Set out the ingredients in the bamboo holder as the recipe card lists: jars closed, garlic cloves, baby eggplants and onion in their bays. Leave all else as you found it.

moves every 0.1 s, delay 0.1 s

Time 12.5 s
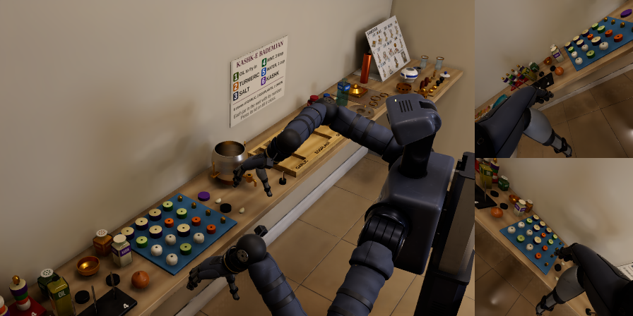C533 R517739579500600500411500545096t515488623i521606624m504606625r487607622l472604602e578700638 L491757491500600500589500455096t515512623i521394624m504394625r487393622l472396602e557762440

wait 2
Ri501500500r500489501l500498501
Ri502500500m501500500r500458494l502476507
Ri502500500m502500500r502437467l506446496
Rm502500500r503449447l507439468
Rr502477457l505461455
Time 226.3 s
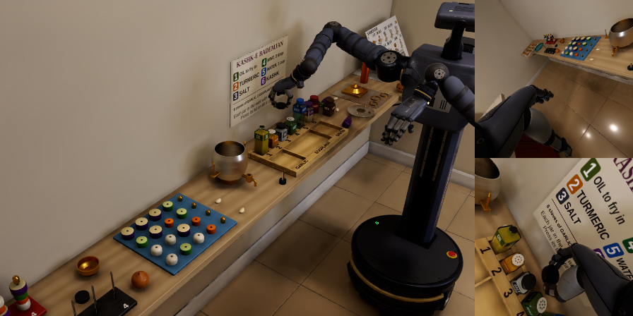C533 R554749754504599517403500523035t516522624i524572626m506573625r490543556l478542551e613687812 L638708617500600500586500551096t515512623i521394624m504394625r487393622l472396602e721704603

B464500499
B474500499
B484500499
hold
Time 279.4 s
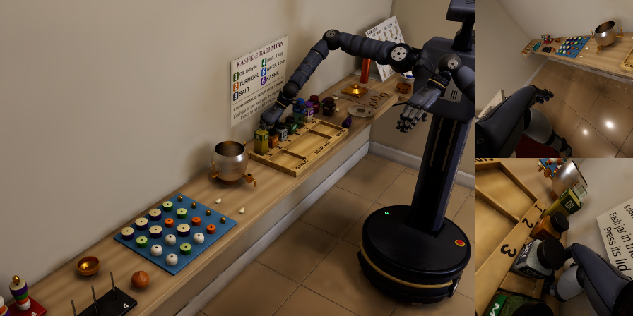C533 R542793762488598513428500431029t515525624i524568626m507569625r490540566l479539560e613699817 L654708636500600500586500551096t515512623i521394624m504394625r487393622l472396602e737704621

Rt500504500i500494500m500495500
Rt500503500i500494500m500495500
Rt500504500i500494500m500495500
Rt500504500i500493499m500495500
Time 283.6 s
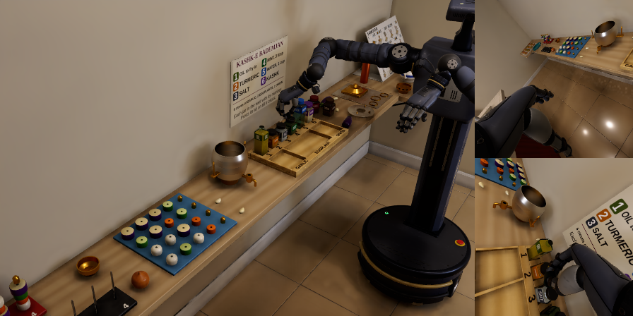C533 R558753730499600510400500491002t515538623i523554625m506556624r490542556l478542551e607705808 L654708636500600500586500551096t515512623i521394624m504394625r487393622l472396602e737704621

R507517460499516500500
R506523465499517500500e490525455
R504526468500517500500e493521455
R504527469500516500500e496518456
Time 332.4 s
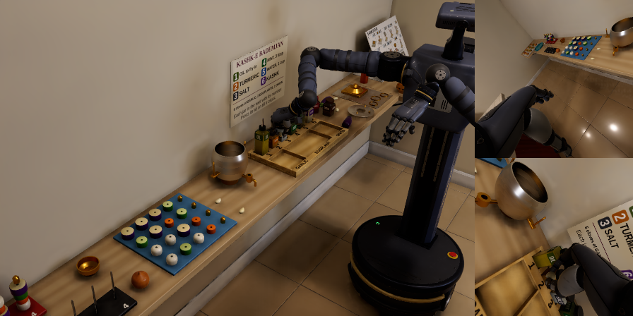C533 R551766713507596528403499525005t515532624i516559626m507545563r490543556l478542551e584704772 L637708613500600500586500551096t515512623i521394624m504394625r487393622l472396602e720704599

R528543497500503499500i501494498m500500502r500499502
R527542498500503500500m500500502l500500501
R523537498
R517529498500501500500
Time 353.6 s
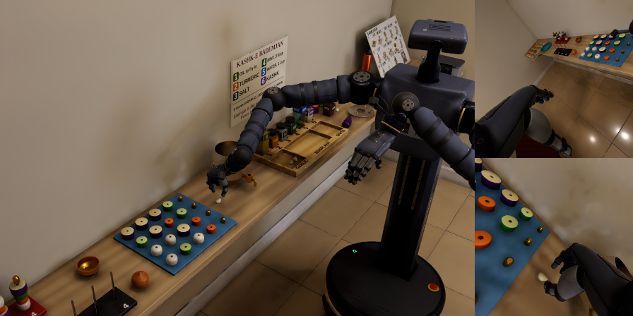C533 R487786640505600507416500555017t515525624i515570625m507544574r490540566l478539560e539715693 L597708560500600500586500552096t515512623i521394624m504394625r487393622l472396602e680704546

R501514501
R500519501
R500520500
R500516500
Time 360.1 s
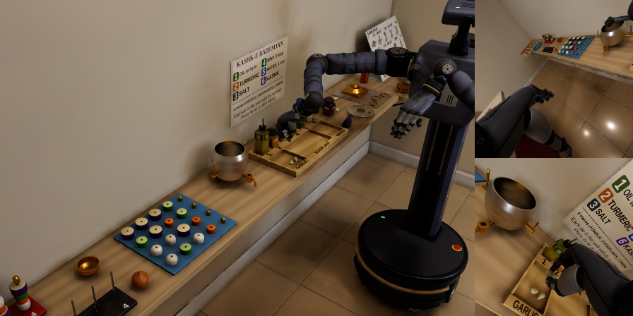C533 R555761700505600507417500555002t515535624i516560625m507545562r490543556l478542551e589707762 L647709626500600500586500551096t515512623i521394624m504394625r487393622l472396602e730704612

hold
R500501499
hold
hold
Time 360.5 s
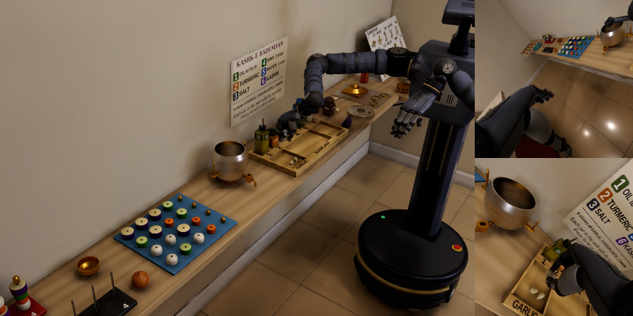C533 R555761700505600507417500555002t515535624i516560625m507545562r490543556l478542551e589707762 L647708626500600500586500551096t515512623i521394624m504394625r487393622l472396602e730704612

R501510501
R501523501
R500534500
R500540501
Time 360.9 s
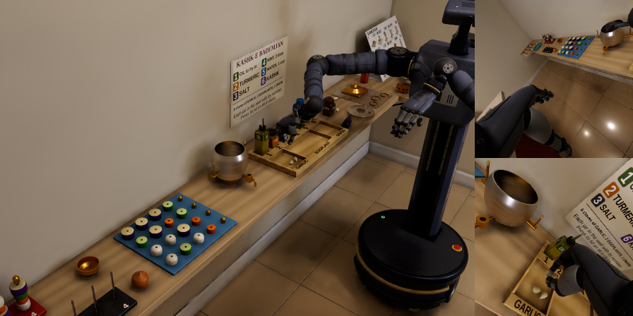C533 R555768700505600507417500555002t515535624i516560625m507545562r490543556l478542551e590709762 L647708627500600500586500551096t515512623i521394624m504394625r487393622l472396602e730704612

R501542502
R502540501
R501534500
R500527501
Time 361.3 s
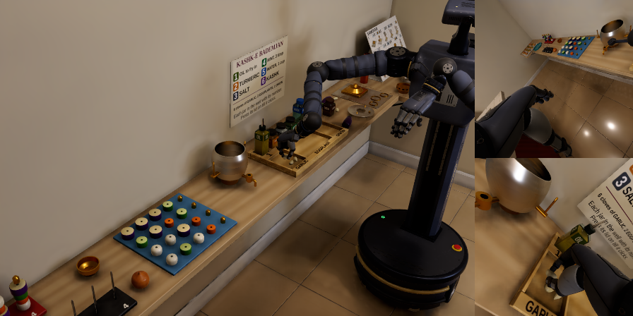C533 R556786701505600507417500555002t515535624i516560625m507545562r490543556l478542551e590715760 L647708627500600500586500551096t515512623i521394624m504394625r487393622l472396602e730704612

R500518501
R501511500
hold
hold
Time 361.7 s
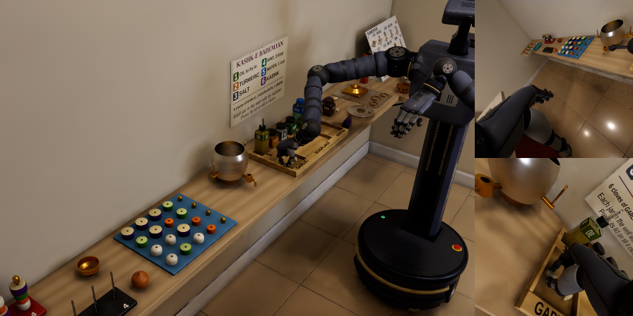C533 R556793701505600507417500555002t515535624i516560625m507545562r490543556l478542551e591719758 L647708627500600500586500551096t515512623i521394624m504394625r487393622l472396602e730704612

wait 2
Rt501508498i501492498
Rt500503499i500497499
Rt500499500i500501500
Rt500498500i500502500
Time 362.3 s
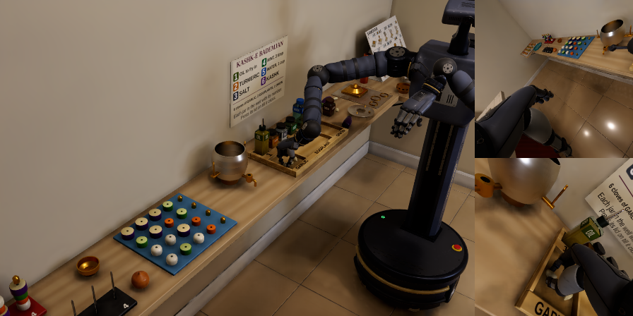C533 R556793701505600507417500555003t515535624i515560626m507545562r490543556l478542551e591719758 L647708627500600500586500551096t515512623i521394624m504394625r487393622l472396602e730704612

Rt500497500i500503500
Rt500496500i499504500
Rt500495500m500499505r500498504l500499504
Rm500499504l500499503
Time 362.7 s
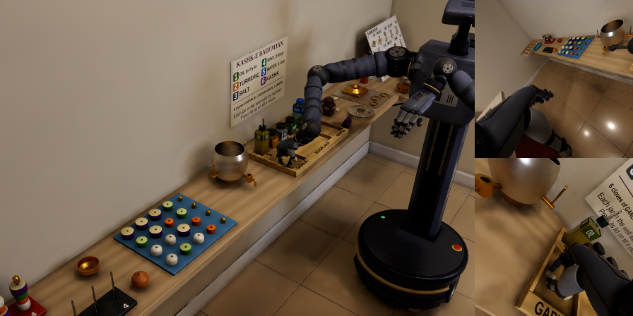C533 R556793701505600507417500555008t515531624i515564626m507545562r490543556l478542551e591719758 L647708627500600500586500551096t515512623i521394624m504394625r487393622l472396602e730704612

Ri500501500m499499507r500498507l501498506
Rm499500504r500499504l500500503
R500499501r500500504l500500503
R500490502m500500502r500500502l500500502
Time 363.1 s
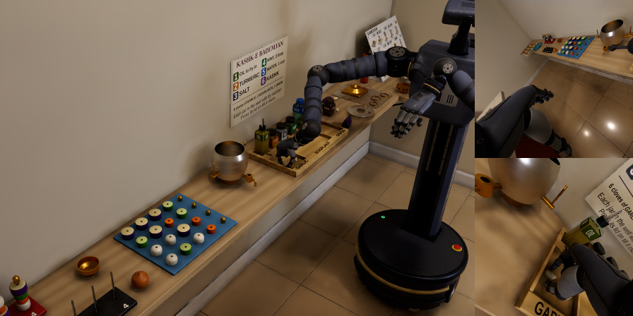C533 R556793701505600507417500555012t515528624i515566626m506543569r490541562l478540556e591719758 L647708627500600500586500551096t515512623i521394624m504394625r487393622l472396602e730704612

R501479504t500496500i500503500m500500502r500500502
R503472514500498500500i500504500m500500502r500500502
R505468525500497500500m500500502l501500501
R507466534500496500500m500500502r500499501
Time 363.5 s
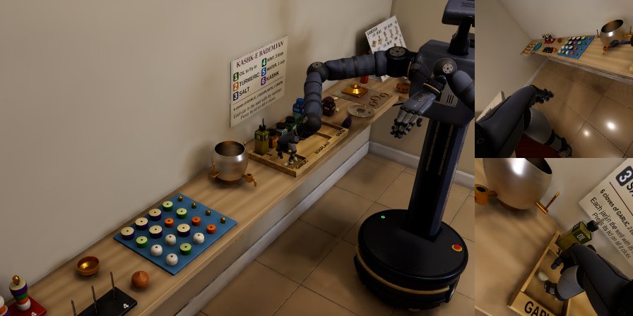C533 R556785704504600507416500554016t515525624i515569626m506544571r490541565l478540558e591715763 L647708626500600500586500551096t515512623i521394624m504394625r487393622l472396602e730704612

R508464539500496500500m500500502
R508464541500496499500m500500502l500499501
R508465540500495499500
R508465540501495500500
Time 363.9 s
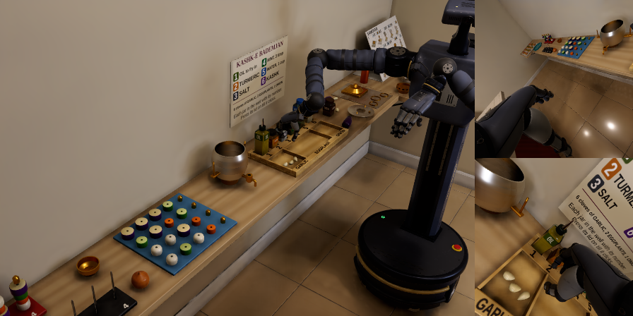C533 R559770720504600507413500549018t515524624i515571626m506543573r490540566l479539559e593708783 L647708627500600500586500551096t515512623i521394624m504394625r487393622l472396602e730704612

R508466540501496500500
R507468537500496500500
R506471533500497500500
R505477526500497499500
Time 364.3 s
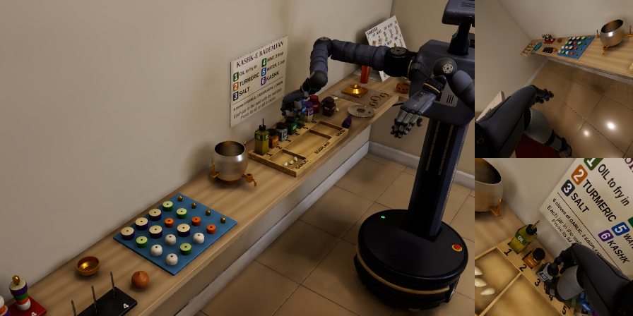C533 R562755738503600508410500543018t515524624i515571626m506543574r490540566l478539560e602702802 L647708627500600500586500551096t515512623i521394624m504394625r487393622l472396602e730704612

R504485518
R502492509
hold
hold
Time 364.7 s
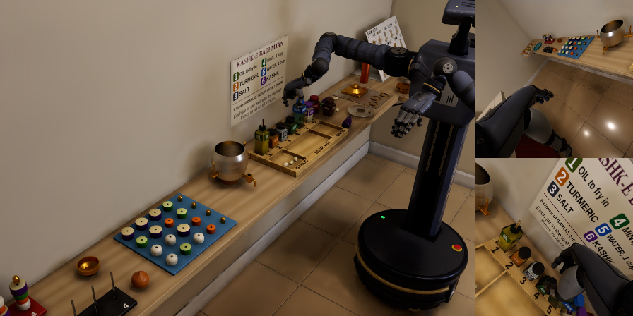C533 R564747746504600507408500540018t515524624i515571626m506543574r490540566l478539560e608700810 L647708627500600500586500551096t515512623i521394624m504394625r487393622l472396602e730704612

hold
hold
R500500500 B495500500
B487500500
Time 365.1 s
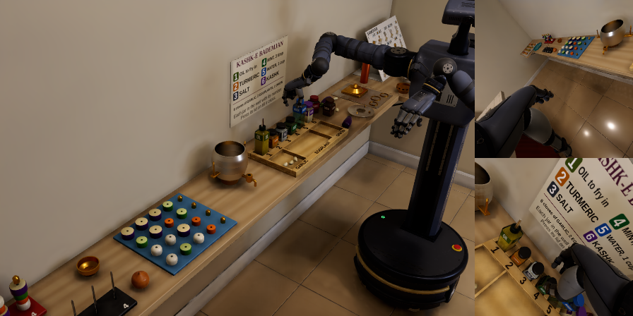C533 R564747746504600508409500540018t515524624i515571626m506543574r490540566l478539560e608700810 L647708627500600500586500551096t515512623i521394624m504394625r487393622l472396602e730704612

B478500500
B469500500
B461500500
B454500500
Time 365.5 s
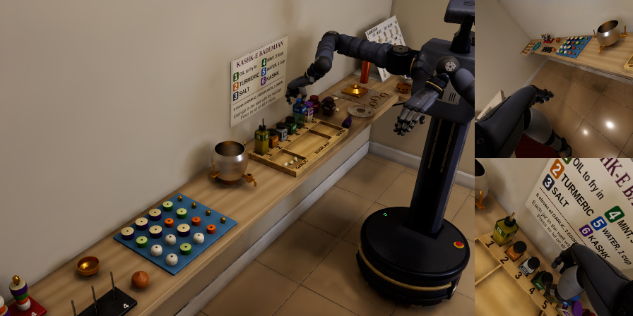C533 R569747753504600508409500540018t515524624i515571626m506543574r490540566l478539560e614700817 L652709633500600500586499551096t515512623i521394624m504394625r487393622l472396602e736704620

B448500500
B442500500
B438500500
B435500500
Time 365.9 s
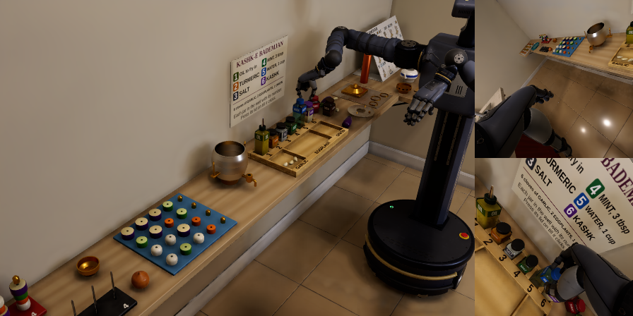C533 R583747771504600508409500540018t515524624i515571626m506543574r490540566l478539560e627700835 L666709651500600500586500551096t515512623i521394624m504394625r487393622l472396602e750704638

B433500500
B432500500
B432500500
B434500500
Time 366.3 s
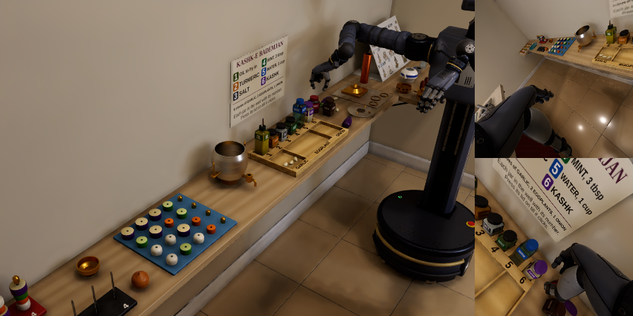C533 R601747795504600508409500540018t515524624i515571626m506543574r490540566l478539560e645700859 L684708675500600500586500551096t515512623i521394624m504394625r487393622l472396602e768704661

B438500500
B442500500
B447500500
B453500500
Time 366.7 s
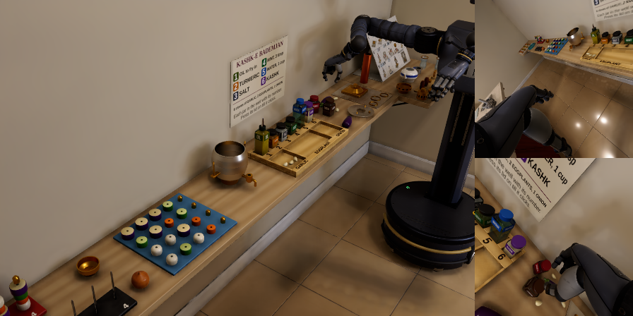C533 R619747817504600508409500540018t515524624i515571626m506543574r490540566l478539560e663700881 L702708698500600500586500551096t515512623i521394624m504394625r487393622l472396602e785704683

B460500500
B468500500
B477500500
B486500500
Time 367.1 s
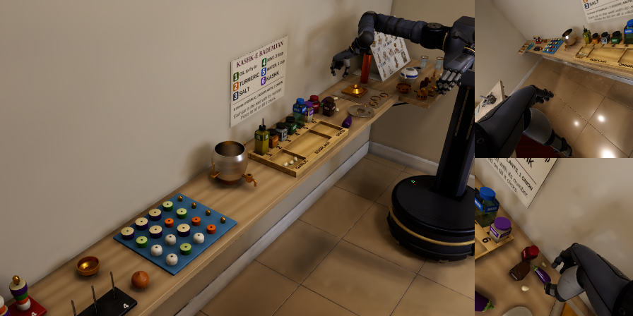C533 R630747832504600507409500540018t515524624i515571626m506543574r490540566l478539560e674700896 L713708713500600500586500551096t515512623i521394624m504394625r487393622l472396602e796704698

hold
hold
hold
hold
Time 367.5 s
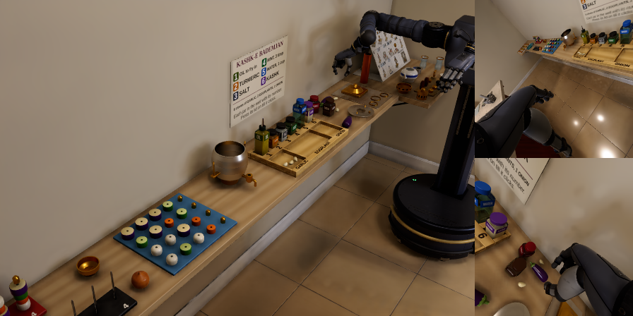C533 R632747835504600508409500540018t515524624i515571626m506543574r490540566l478539560e676700899 L715708715500600500586500551096t515512623i521394624m504394625r487393622l472396602e798704701

hold
hold
hold
hold
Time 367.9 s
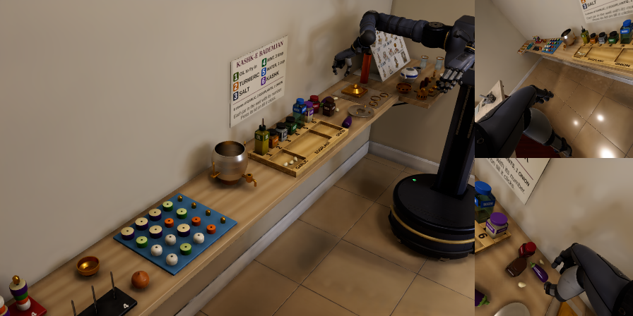C533 R632747835504600508409500540018t515524624i515571626m506543574r490540566l478539560e676700898 L715708715500600500586500551096t515512623i521394624m504394625r487393622l472396602e798704701

R501512500
R502525501
R502536502
R502543502
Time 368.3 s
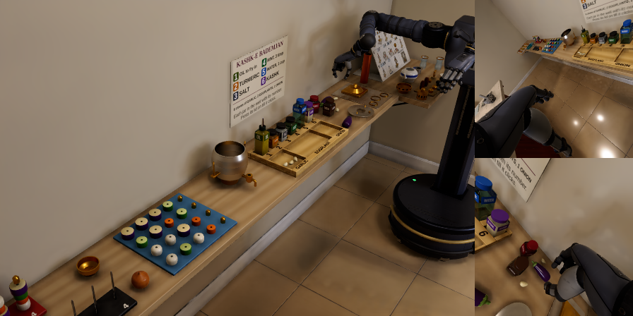C533 R632753835504600508409500540018t515524624i515571626m506543574r490540566l478539560e676700899 L715708715500600500586500551096t515512623i521394624m504394625r487393622l472396602e798704701

R502546502
R502545502
R502541502500501500500
R502536502
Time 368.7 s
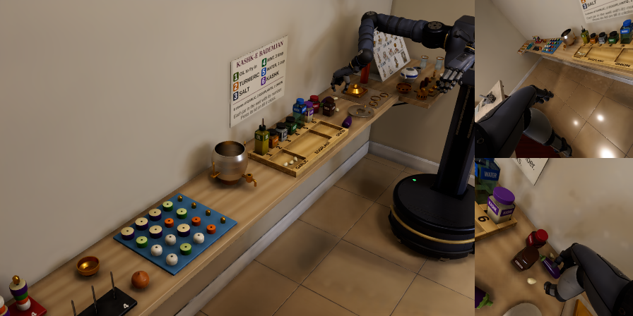C533 R633772836504600508409501540018t515524624i515571626m506543574r490540566l478539560e674701897 L715708715500600500586500551096t515512623i521394624m504394625r487393622l472396602e798704701

R502528501
R501518500
R501509500500500501500
R501504500
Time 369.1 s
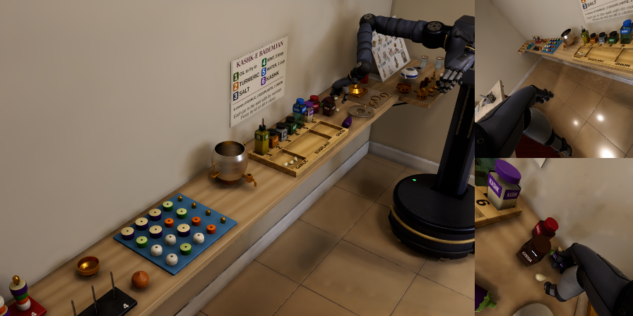C533 R633785836504600508409501541018t515524624i515571626m506543574r490540566l478539560e672703893 L715708715500600500586500551096t515512623i521394624m504394625r487393622l472396602e798704701

hold
R500501500
hold
hold
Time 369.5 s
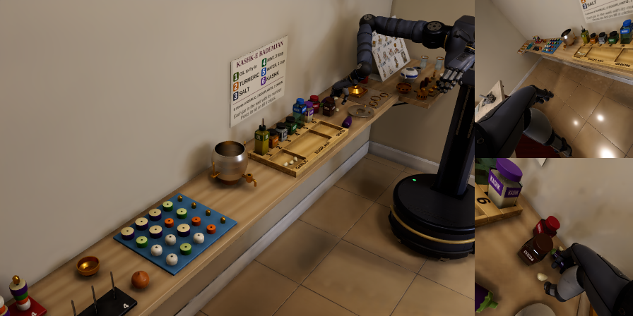C533 R634786836503600508409500541018t515524624i515571626m506543574r490540566l478539560e672703893 L715708715500600500586500551096t515512623i521394624m504394625r487393622l472396602e798704701

hold
R500506501
R500514501
R500519500
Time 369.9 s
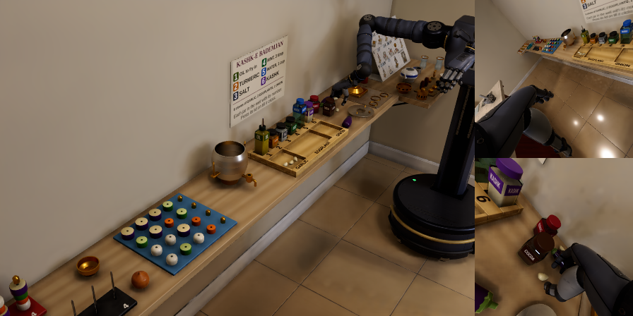C533 R633789836503600508409500541018t515524624i515571626m506543574r490540566l478539560e671703893 L715708715500600500586500551096t515512623i521394624m504394625r487393622l472396602e798704701

R500519499
R500515500
R501509500
R501504501
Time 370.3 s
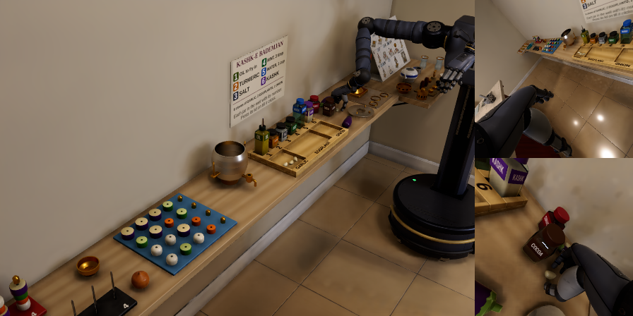C533 R633796836504600508409500541018t515524624i515571626m506543574r490540566l478539560e670706890 L715708715500600500586500551096t515512623i521394624m504394625r487393622l472396602e798704701

hold
R500500500
Rt500504500i500494500
Rt500505500
Ri500493499
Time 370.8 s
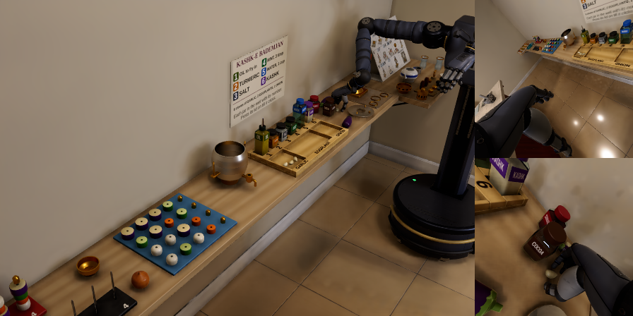C533 R634797836503600508409500541017t515524624i515570626m506543574r490540566l478539560e669706889 L715708715500600500586500551096t515512623i521394624m504394625r487393622l472396602e798704701

Rt500504500i500493499
Rt500504500i500494500
hold
Rt500504500i500495500
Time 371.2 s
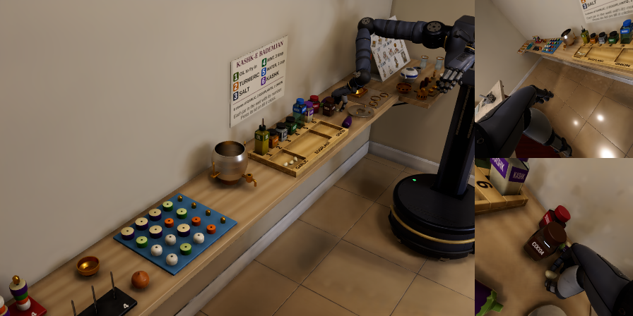C533 R634797836503600508409500541008t515530624i515562625m506543574r490540566l478539560e669706889 L715708715500600500586500551096t515512623i521394624m504394625r487393622l472396602e798704701

Rt500504500i501494500
Rt500501500i500497499
Rt501505498i501493497m500500499r500500499l501500499
Rt501510497i502490496m500500497r500500497l501500497
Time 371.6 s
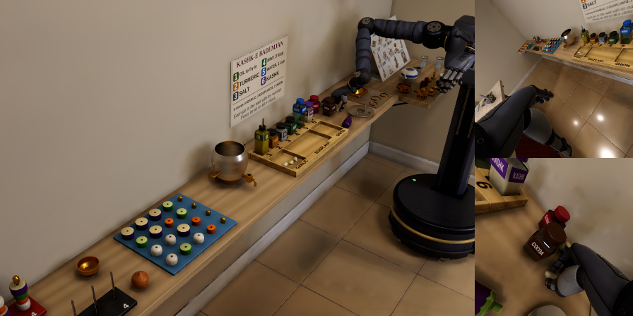C533 R633796836503600508409500541004t515532625i516559626m506543574r490540566l478539560e669706889 L715708715500600500586500551096t515512623i521394624m504394625r487393622l472396602e798704701

Rt501512496i502489496
Rm500500497r500500497l501500497
Rm500500497r500500497l501501497
Rm500500497
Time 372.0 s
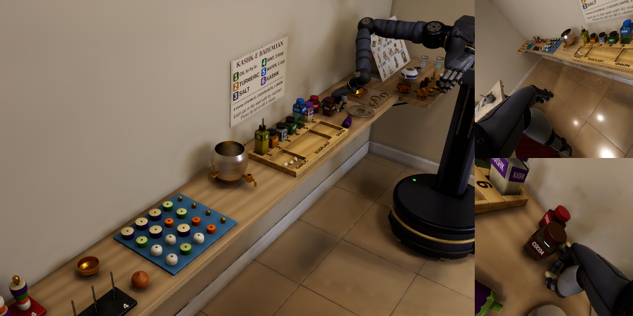C533 R634797836503600508409500541003t515533624i516558625m506544571r490540563l479539557e669706889 L715708715500600500586500551096t515512623i521394624m504394625r487393622l472396602e798704701

Rm500500497r500500497l500500498
Rm500500497r500500497l500500498
R500498500
R499490499m500500497r500501498l500501498
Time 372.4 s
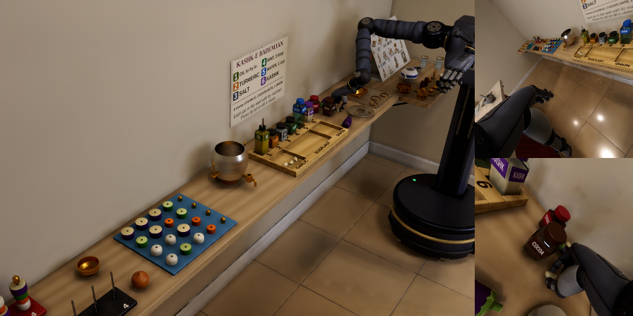C533 R634797836504600508409500541003t515533624i516558625m506544567r490540559l479540553e669706889 L715708715500600500586500551096t515512623i521394624m504394625r487393622l472396602e798704701

R498480497
R498468493500499499500m500500497
R496458489m500501498r499501499l500501499
R494454486500499500500
